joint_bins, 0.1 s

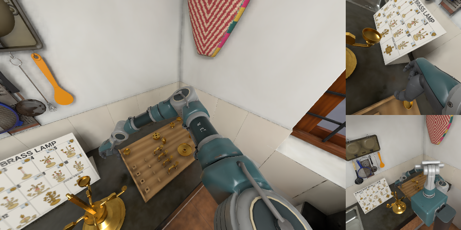R joints 94 31 -121 85 93 -24 7, 610 -30 122, -2 2 -100, 68 74 0, 42, tips 15 8 124, 15 86 126, 6 43 74, -10 40 66, -21 39 59. Torso joints 859. Base. Head -40 38. Camera 121 -59 698, 60 -51 -62, -64 -77 0

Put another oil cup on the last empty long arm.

123 130 128 120 126 131 129 113 128 128 128 128 128 128 128 128 128 128 128 128 128 128 128 128 128 128 128 128 128
